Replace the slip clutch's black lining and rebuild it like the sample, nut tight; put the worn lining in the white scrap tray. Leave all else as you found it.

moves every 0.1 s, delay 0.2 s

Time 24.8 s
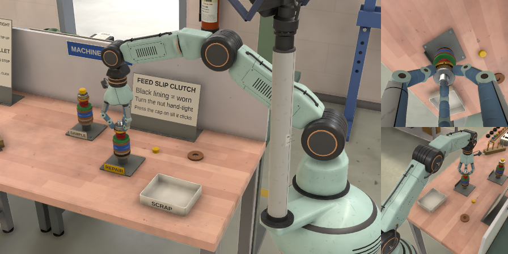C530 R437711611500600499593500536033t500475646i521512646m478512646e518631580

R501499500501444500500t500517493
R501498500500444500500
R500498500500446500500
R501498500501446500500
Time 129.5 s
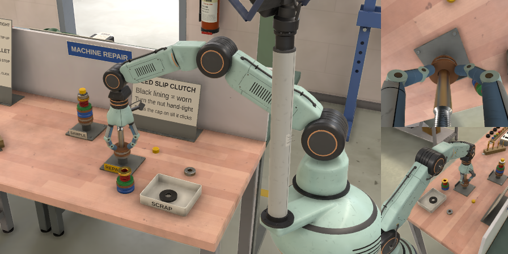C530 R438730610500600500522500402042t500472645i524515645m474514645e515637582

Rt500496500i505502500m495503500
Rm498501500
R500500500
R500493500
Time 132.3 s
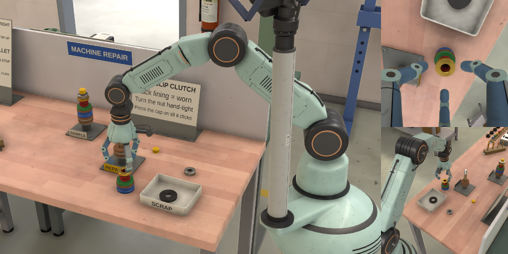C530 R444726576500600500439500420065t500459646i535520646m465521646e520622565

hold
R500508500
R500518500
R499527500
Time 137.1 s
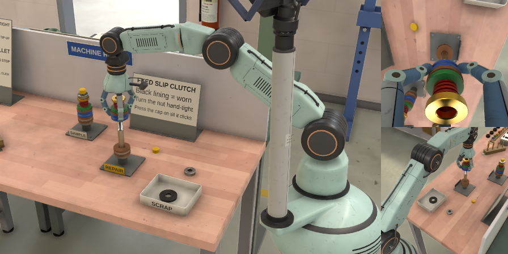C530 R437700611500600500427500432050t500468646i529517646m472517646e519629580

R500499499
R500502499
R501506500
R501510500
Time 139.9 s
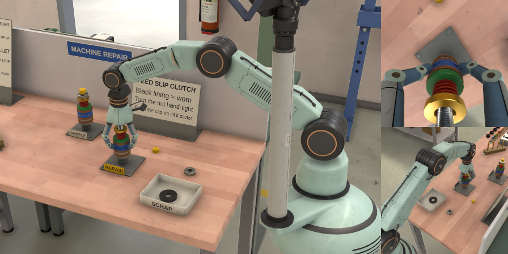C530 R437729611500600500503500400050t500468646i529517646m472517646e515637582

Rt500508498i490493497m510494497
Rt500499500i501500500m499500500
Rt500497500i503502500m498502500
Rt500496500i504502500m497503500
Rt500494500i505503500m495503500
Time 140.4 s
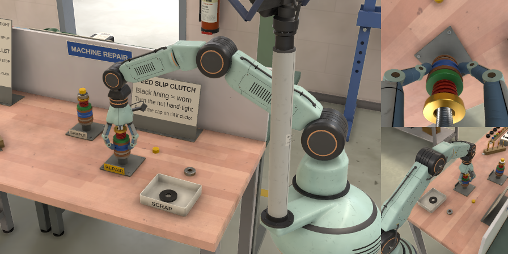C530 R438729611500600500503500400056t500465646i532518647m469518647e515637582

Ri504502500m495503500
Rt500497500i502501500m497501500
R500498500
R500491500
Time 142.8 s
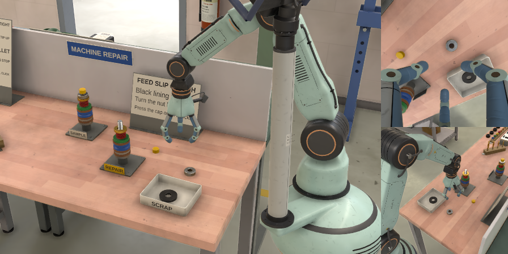C530 R493721597499600500504500400065t500460646i535520647m465521646e552599572

R510549498
R504537499
R501524499
R501511499
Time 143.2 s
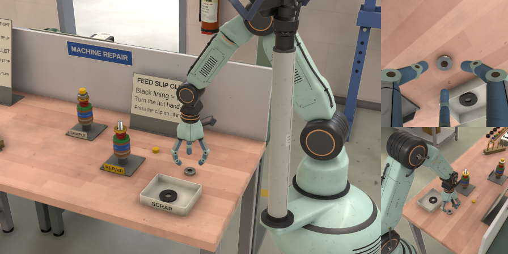C530 R497740597500600500505500400065t500460646i535520647m465521646e544605577

R501503500
R500500500
hold
R500501500t500505500i496497500m504497500
R500508501
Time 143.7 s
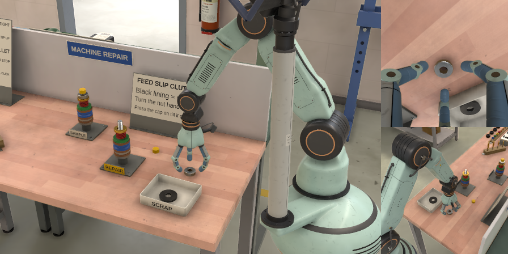C530 R497741596500600500505500400065t500460646i535520647m465521646e542606578

R499514502t500505500i496497500
R499515502t500505500i496498500m504498500
R500513501t500503499i495498499m504498499
R500507500t500512497i484491495m516491495
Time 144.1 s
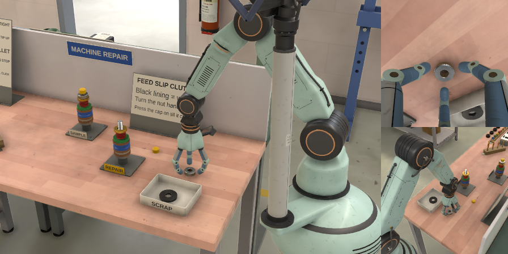C530 R497747597500600500505500400053t500466646i530517647m470518646e539609579

Rt500504499i494497499m505497499
Rt500509498i489493497m511494497
Rt500494502i506504502m494504502
Rt500498501i501501501m499501501
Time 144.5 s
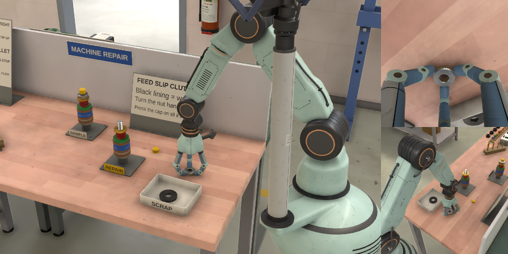C530 R497748597500600500505500400037t500472645i523513645m477513645e538610580

Rt500505499i492496498m508496498
Rt500513496i483490493m518490493
Rt500516494i480489491m520488491
hold
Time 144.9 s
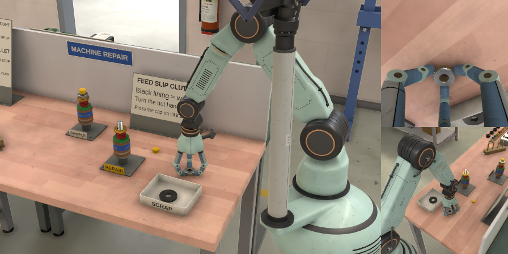C530 R497748597500600500505500400035t500473645i521512645m478513645e538610580

Rm517490492
hold
hold
R500498500
R500494500
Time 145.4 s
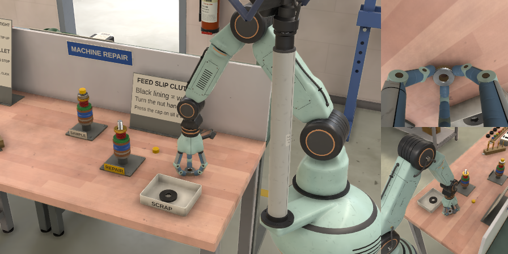C530 R497748597500600500505500400034t500474645i521511645m479512645e538610580

R500487500
R500481500500499500500
R499474500500498500500
R498469500500496500500
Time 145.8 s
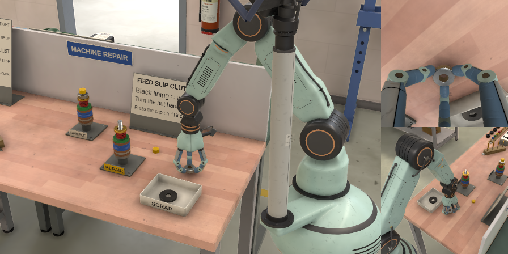C530 R497741597500600500506500400034t500474645i521511645m479512645e541607578

R495463501500495500500
R491458502500494500500
R486454503500493500500
R480453504500492500500
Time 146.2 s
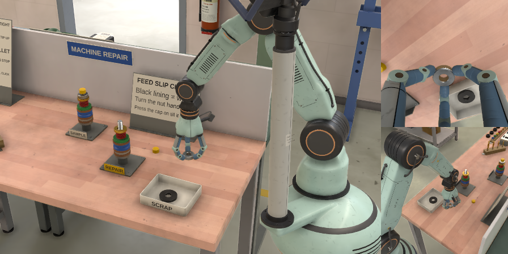C530 R494727597500600500513500401034t500474645i521511645m479512645e550600574

R473456506500491500500
R467461508500491500500
R460466509500491500500
R455473510500491500500
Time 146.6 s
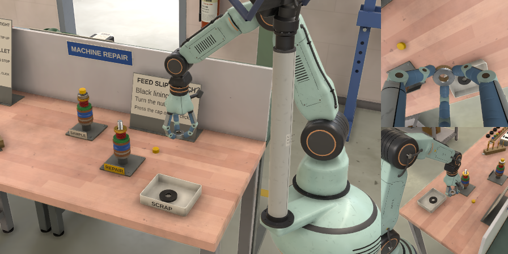C530 R481706601500600500527500404034t500474645i521511645m479512645e552599571

R453480510500492500500
R451485511500492500500
R449490512500492500500
R448494512500493501500
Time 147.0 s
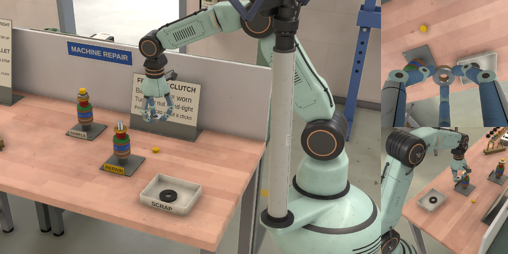C530 R463698605501600500538500407034t500474645i521511645m479512645e539607574

R451499511500494501500
R457504510500494501500
R470509507500495501500
R484511504501497501500
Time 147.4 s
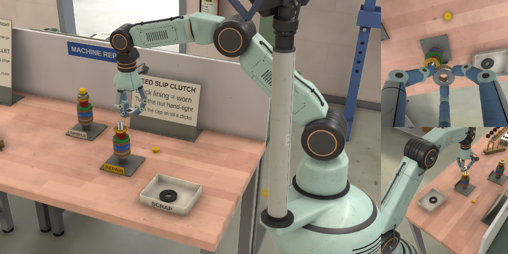C530 R442698610501600500547499412034t500474645i521511645m479512645e522624579

R494507501i482492492
R499502500500499501500
hold
hold
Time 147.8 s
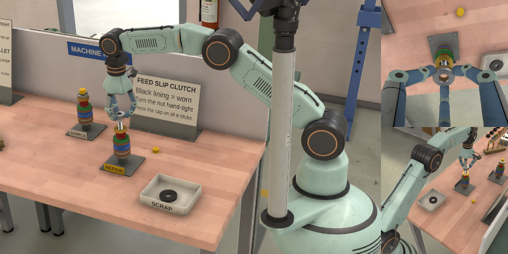C530 R437701610500600500550500413034t500474645i521512645m479512645e518630580

R500502500
R501505499
R501505499500497500500
R500503500500494500500
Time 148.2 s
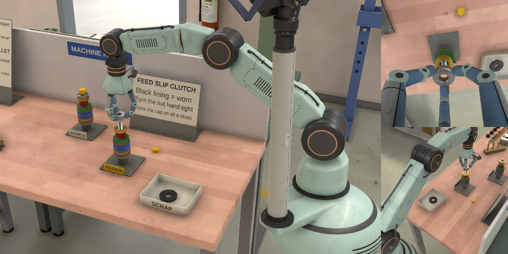C530 R438702610500600500550500413034t500474645i521512645m479512645e519629580

R500504500500490500500
R500505500500487500500
R500505500500485500500
R500505500501486500500
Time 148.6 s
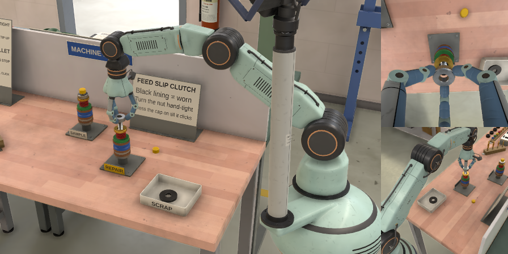C530 R438704610500600500562500421034t500474645i521512645m479512645e518630580

R500505500501490501500
R500505500500494501500
R500507500
R500509500
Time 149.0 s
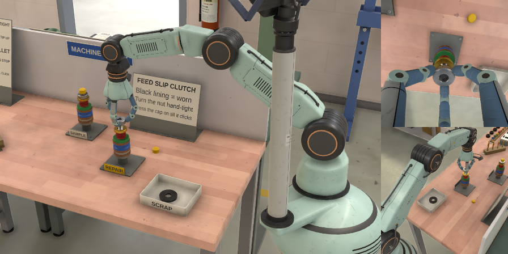C530 R438707610499600500574500432034t500474645i521512645m479512645e519629580

R500508500
R500505500
R500502500
hold
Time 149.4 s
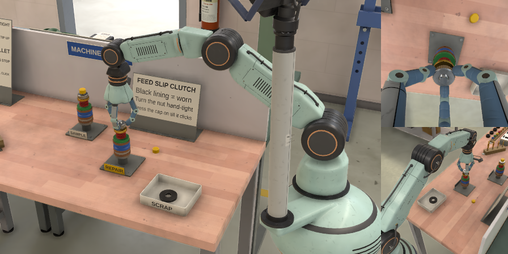C530 R438710610500600500574500432034t500474645i521512645m479512645e518630580

R500500500
hold
R500500500500504500500
R500500500500523500500
R500500500499543500500
R500500500499553500500
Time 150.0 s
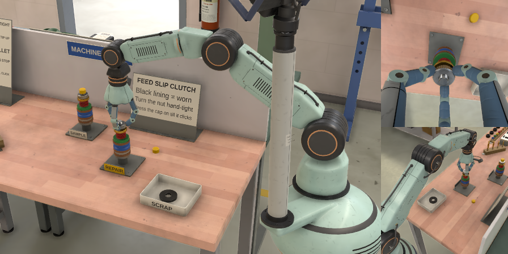C530 R438710610500600500563500423034t500474645i521511645m479512645e518630580

R500500500499555500500
R500500500499555500500t500513495m517489491
R500500501499556499500
R501500501499556499500
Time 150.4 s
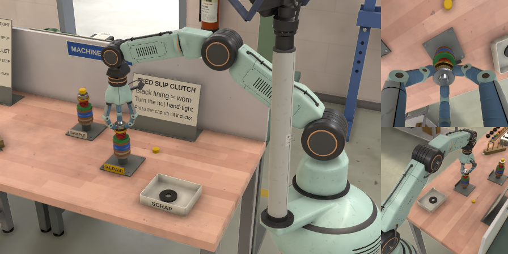C530 R437710610499600500498500400034t500474645i521511645m479512645e518630580

R501500500500555500500
R501500500500556500500
R501500500499556500500
R501500500499555500500
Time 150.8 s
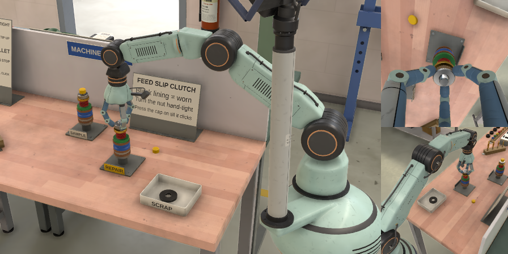C530 R437710610500600500424500435033t500475645i521512645m479513645e518630580

R501500500499555500500
R501500500499555500500
R501500500499555500500
R501500500499555500500
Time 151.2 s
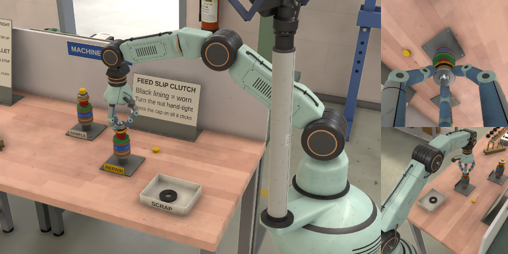C530 R437710611500600500401500512033t500475645i521512645m479513645e518631580

R501500500499556500500
R501500500499555500500
R501500499499555500500
R501500499499555500500t500512495i481491490m516488491
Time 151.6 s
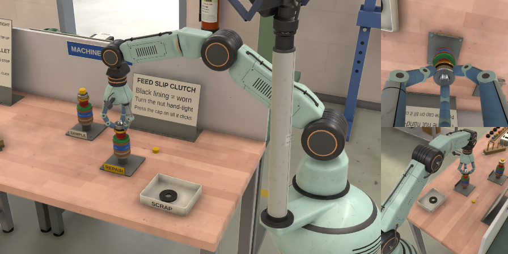C530 R437710611500600500442500582034t500475645i521512645m479513645e518631580

R501500499499555500500
R500499499499555500500
R500499499499555500500
R500499499500555500500
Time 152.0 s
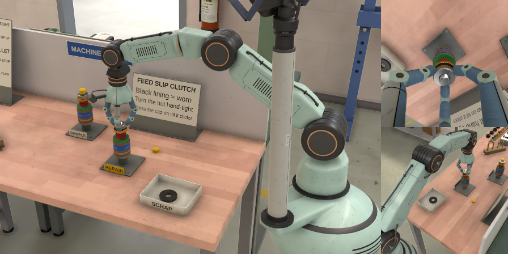C530 R437710611500600500531500595033t500475645i521512645m479513645e518631580

R500499500500555500500
R500499500499556500500
R500499500499552500500
R500499500500532500500
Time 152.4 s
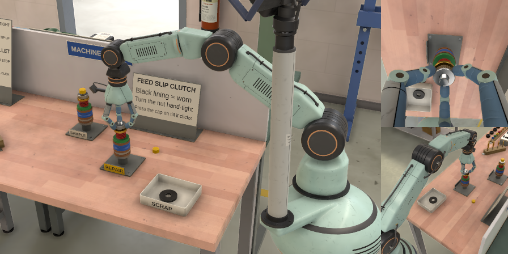C530 R438710611500600500587500550033t500474645i521512645m479513645e518631580

R500499499500511500500
hold
hold
Rt500509497i486494494m513491494
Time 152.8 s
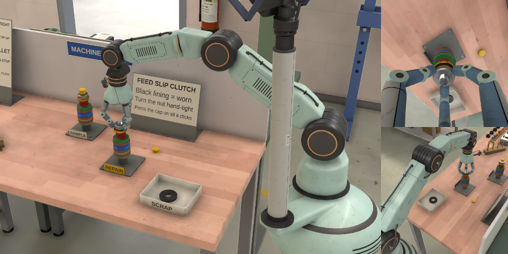C530 R438710611500600500599500513033t500474645i521512645m479512645e518631580

R500499500500499500500t500503499i495498498m505497498
R500498500500495500500t500499500i501500500m499501500
R500499500500488500500t500497500i503501500m497502500
R500499500500474500500i502501500
R500500500501461500500
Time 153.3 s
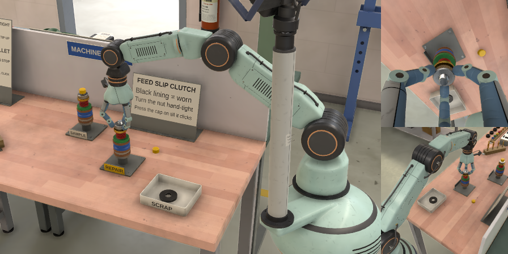C530 R438710611500600500598500518037t500473646i522513645m477513645e518631580

R500501500501451500500
R500500500500447500500t500499500i503501500m498501500
R500500500500445500500t500498501i503502501m498501501
R500501500501446500500i503502501m498501501
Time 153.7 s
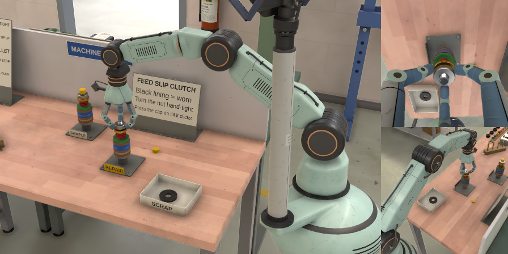C530 R437710611500600500561500579041t500471645i524514645m475514645e518631580

R500500500501445500500t500498501m498501501
R500500500500446500500i502501500
R500500500500445500500t500499500i501501500
R500500500500446500500m499501500
